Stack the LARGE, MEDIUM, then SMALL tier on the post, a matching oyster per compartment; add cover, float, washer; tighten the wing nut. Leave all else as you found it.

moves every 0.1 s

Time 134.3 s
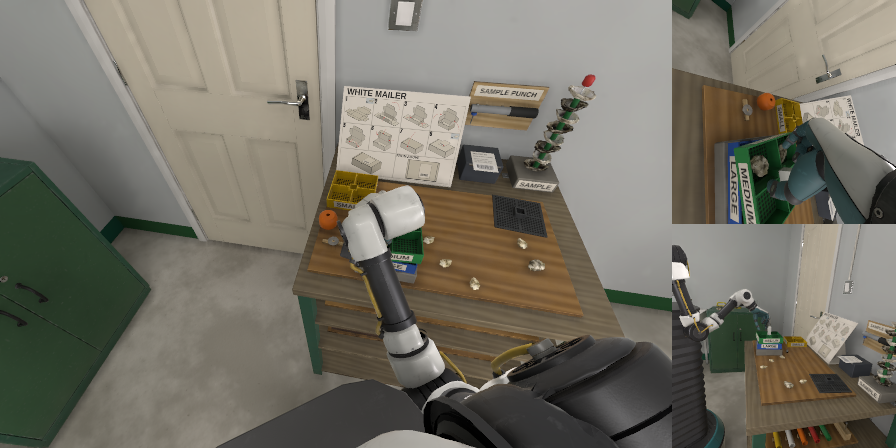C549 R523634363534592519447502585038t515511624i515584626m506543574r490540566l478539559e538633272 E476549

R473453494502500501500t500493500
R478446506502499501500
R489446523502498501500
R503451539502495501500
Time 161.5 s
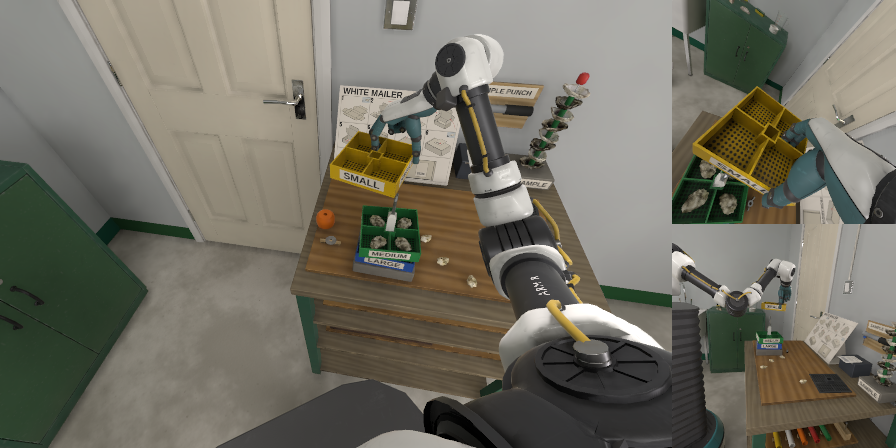C549 R531599389499600496410500543068t515497625i524581626m506580626r490542556l478542551e571594317 E476549

R535511472498482501500
R526512481499488501500
R514508490
hold
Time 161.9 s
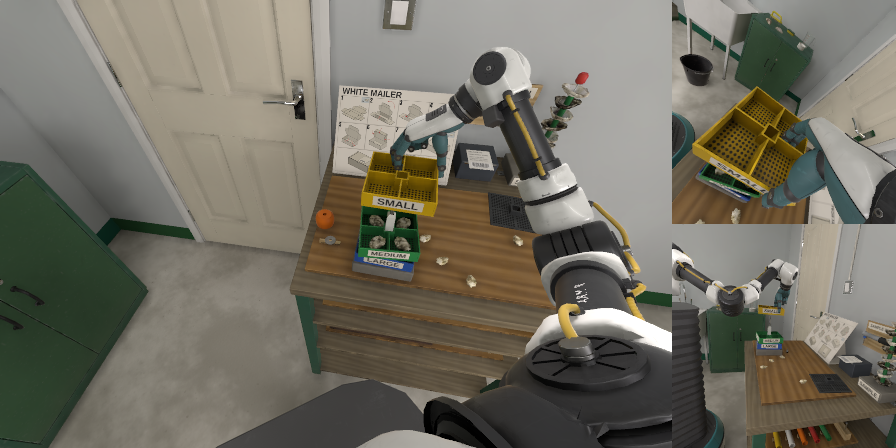C549 R543603379499600495402500521068t515497625i524581626m506580626r490542556l478542551e585589310 E476549

hold
hold
hold
hold
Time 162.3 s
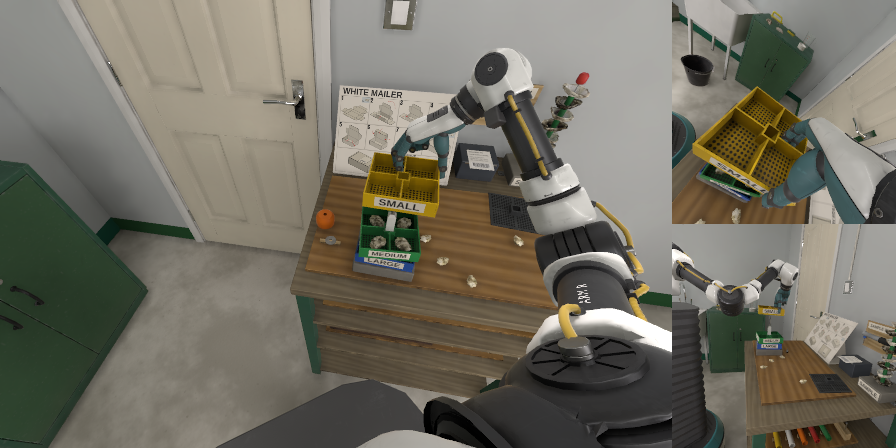C549 R543603379499600494402500521068t515497625i524581626m506580626r490542556l478542551e586589310 E476549

R496507500501499501500
R493516501502498502500
R493525501502498502500t502529501r499501500
R497527500
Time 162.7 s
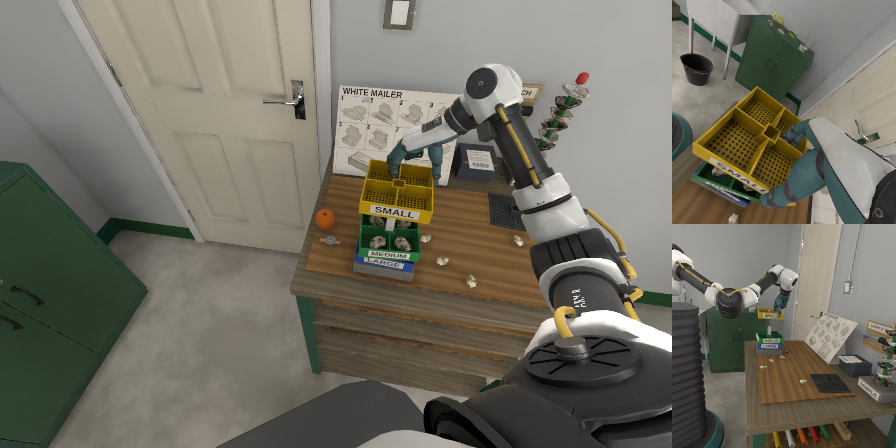C549 R541611380497600496402498519068t515497625i524580626m506580626r490542556l478542551e585592309 E476549

R499529499
R500530499
R500529499
R499529498
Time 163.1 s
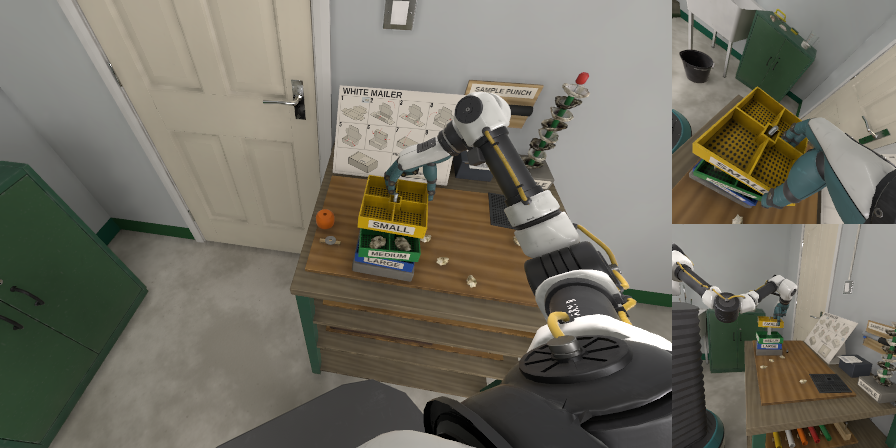C549 R541623380497600496402498519068t515497625i524580626m506580626r489543556l478542551e584596306 E476549

R499529498
R499529499
R499526499
R499522499
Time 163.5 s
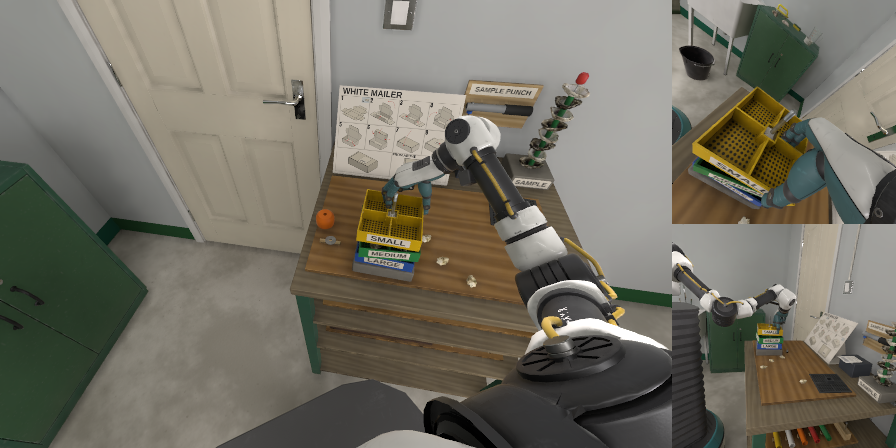C549 R541634380497600496402498519068t515497625i524580626m506580626r489543556l478542551e582601304 E476549

R499513498
hold
hold
hold
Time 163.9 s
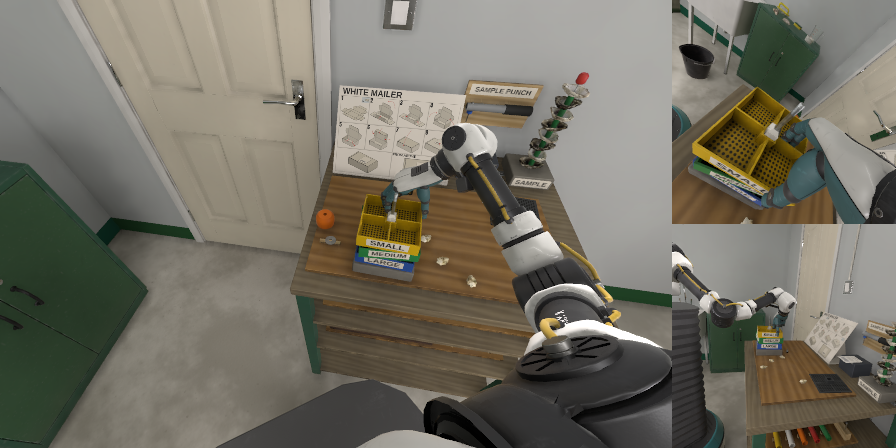C549 R541637380497600496402498519068t515497625i524580626m506580626r489543556l478542551e581602303 E476549

R500498499t500514502i499491499m500491498
Rt499500500i500499500m500499500
Rt500498500i500502500m500502500
Rt500497500i500504500m500504500
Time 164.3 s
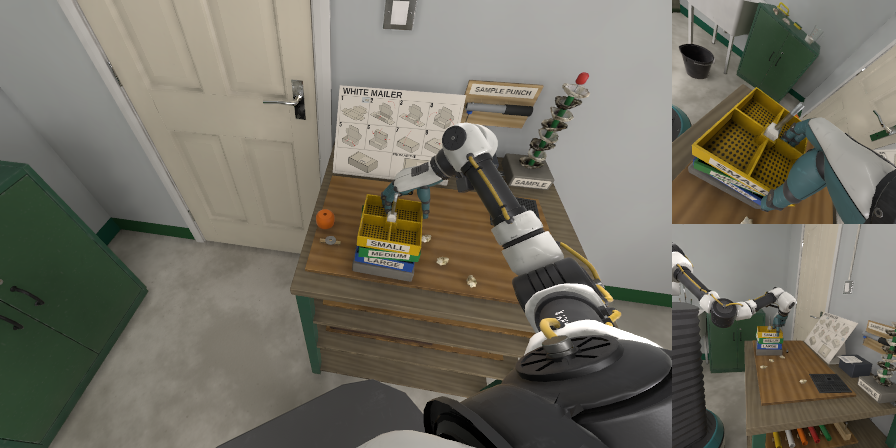C549 R542637380497600496402498519072t515494624i524581626m506581626r489543556l478542551e581602303 E476549

Rt501495499i500514500m500513500r500499502l500499501
R499498499t501495498i500517499m500518499r501497503l501497503
Ri500512499m500513499r500498506l500499504
Rt499500500r500499504l501499503
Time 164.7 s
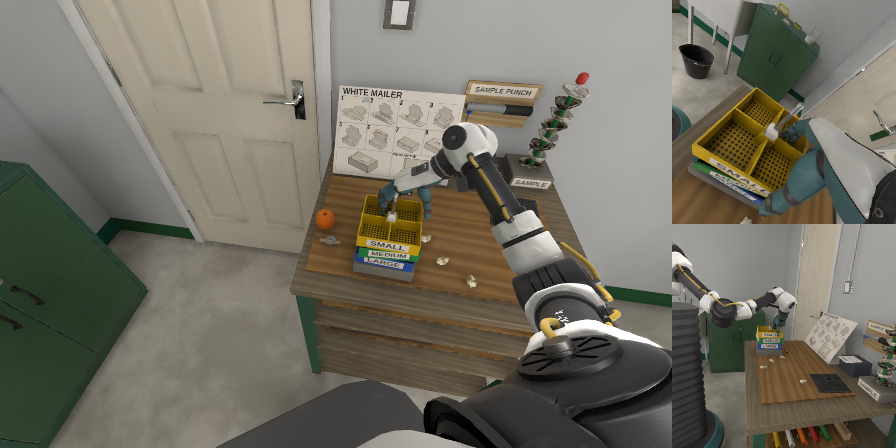C549 R541637380497600496402498519095t516488623i524598625m506598625r490540560l478540554e581602303 E476549

Rt499504501r500500503l500501504
Rt500507501i500499500m500499500r500500502l501499504
Rt500507501r500500502l501499504
R499497499r500500502
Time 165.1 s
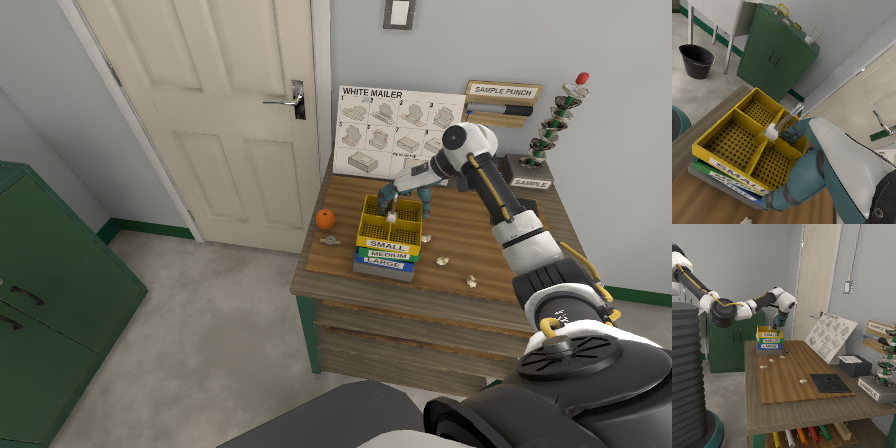C549 R541637380497600496402498519087t515495624i524597625m506598625r490540563l479539559e581602303 E476549

R499491499r500500502
R499482499r500500502
R500474499
R499472498
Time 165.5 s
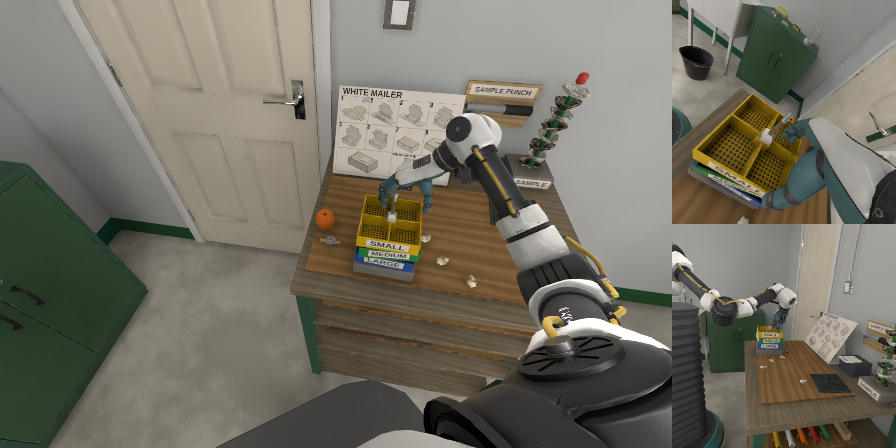C549 R541630380497600496402498519086t515496624i524597625m506598625r490540566l479539559e583600304 E476549

R499477498
hold
hold
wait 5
Rt500499500i499502500m500494500
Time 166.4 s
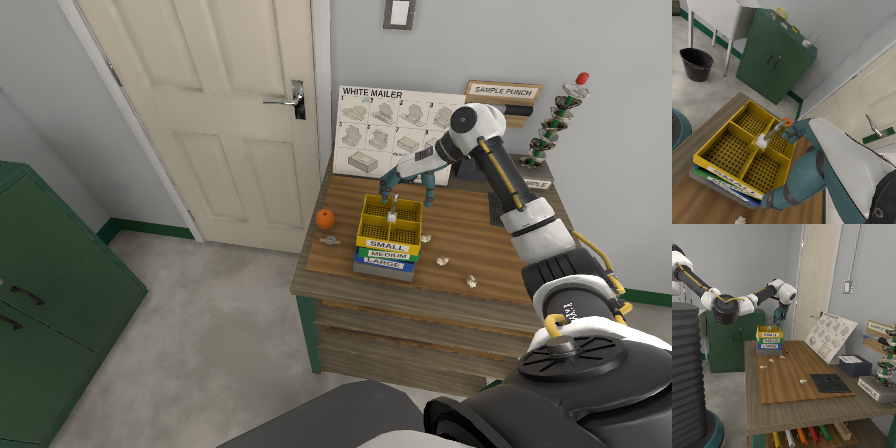C549 R541626380497600496402498519086t515496624i524597625m506597625r490540566l479539559e584598305 E476549

Rt500496500i496504500m499475493
Rt500494499i493507499m499453473
Rt500493499i493506499m500455457
Ri495504499m502473462
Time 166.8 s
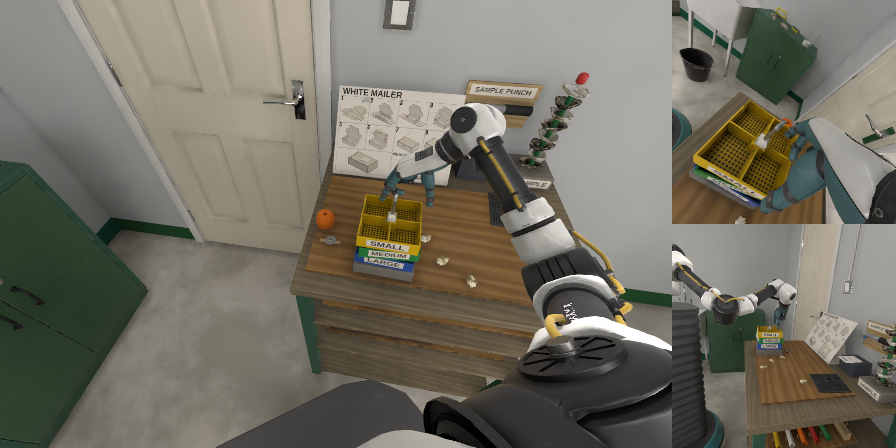C549 R541626380497600496402498519075t515492624i519603624m504560609r490540566l479539559e584598305 E476549

hold
Rm500498493
Rm500499494
R500498501t500510502i500494502m500500495
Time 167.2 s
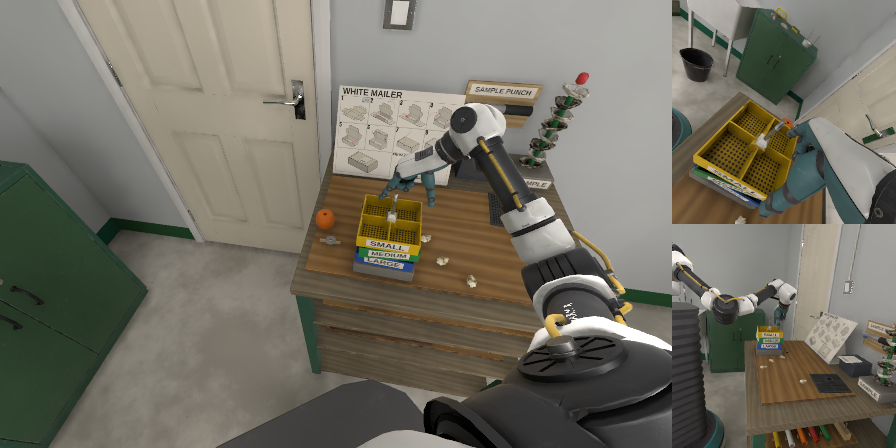C549 R541626380497600496402498519071t515488623i515606624m506543578r490540566l479539559e584598305 E476549

R502496511500504500500t500516502i500488502
R505495523499508500500t500515501i500488501
R510496532499514502500t500510500i500489500
R513500535498518503500t500508499i500490499
